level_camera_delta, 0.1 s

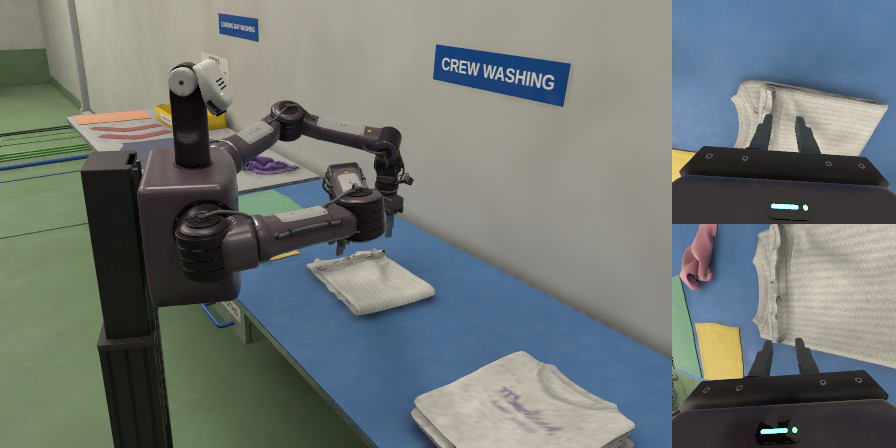R 14 686 1456, -7 87 48, 52 44 -73, 32. L 160 688 1575, 0 100 -1, 53 -1 -85, 32. Base. Camera 1629, 1 39 92, 100 -2 0

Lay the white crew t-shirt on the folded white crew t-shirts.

R505499492501500501500 L505499491501500500500 B511466488
